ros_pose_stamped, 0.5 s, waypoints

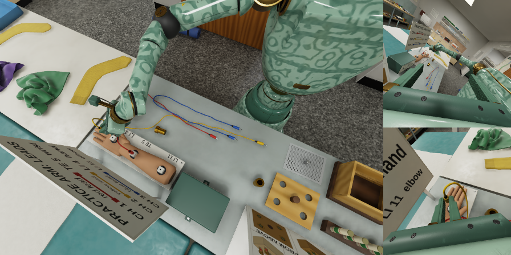R 506 -701 157, 28 -70 -66, -94 -35 -2, 10. L 497 118 417, -17 -98 -7, -89 12 44, 110. Base. Camera 656 -313 737, -36 -12 -93, -24 97 -3
right_pose: {position: {x: 0.5057, y: -0.7006, z: 0.1570}, orientation: {x: 0.746, y: -0.524, z: 0.345, w: 0.226}}
right_gripper: {position: 0.0105}
left_pose: {position: {x: 0.4965, y: 0.1181, z: 0.4170}, orientation: {x: 0.585, y: -0.439, z: 0.311, w: 0.607}}
left_gripper: {position: 0.1100}
base: {forward: 0.0000, left: 0.0000, turn_left: 0.000}

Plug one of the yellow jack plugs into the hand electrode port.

right_pose: {position: {x: 0.5065, y: -0.6980, z: 0.1185}, orientation: {x: 0.746, y: -0.523, z: 0.346, w: 0.225}}
right_gripper: {position: 0.0005}
left_pose: {position: {x: 0.4966, y: 0.1182, z: 0.4169}, orientation: {x: 0.585, y: -0.439, z: 0.311, w: 0.607}}
base: {forward: 0.0000, left: -0.0001, turn_left: 0.000}
